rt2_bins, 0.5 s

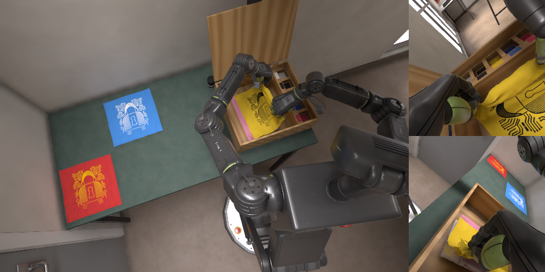R 394 -12 138, 2 0 -100, -24 97 -1, 0, tips 15 39 122, 21 46 124, 4 44 124, -13 47 121, -28 49 109. L 568 29 129, -1 0 -100, -20 98 0, 0, tips 16 -61 117, 21 -65 124, 4 -56 123, -12 -60 122, -28 -62 109. Base. Camera -19 338 1194, 32 -1 -95, -13 -99 -3

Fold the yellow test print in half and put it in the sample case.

0 131 115 117 130 129 128 255 128 128 128 128 128 128 128 128 128 128 128 128 128 128 128 131 114 117 128 128 128 255 128 128 128 128 128 128 128 128 128 128 128 128 128 128 128 128 128 128
